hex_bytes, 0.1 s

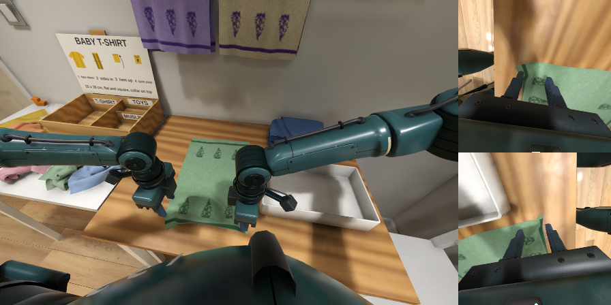R 43 453 210, 0 100 0, -18 0 -98, 44. L -177 451 247, 0 100 1, 17 -1 98, 44. Base. Head 10 45. Camera 1293, 0 71 71, 100 0 0

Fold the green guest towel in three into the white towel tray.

7FE7797CC8008008009327FC8887CC80080080099D800800800800800
